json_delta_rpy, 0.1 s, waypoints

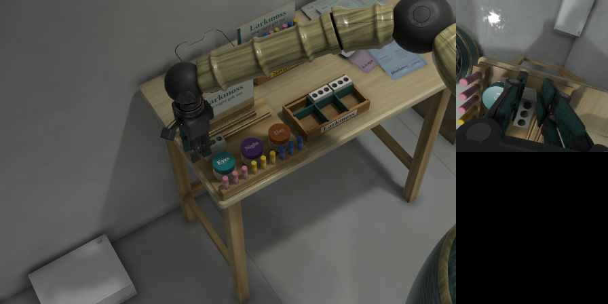R 706 344 84, 0 0 -100, 99 17 0, 25. Camera -191 521 1324, 56 -16 -81, -35 -93 -6

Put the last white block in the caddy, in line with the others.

{"arm": {"position": {"x": 1.1, "y": -4.8, "z": 15.7}, "rotation": {"roll": 0.4, "pitch": 0.3, "yaw": -0.4}, "grip": 0.14}}
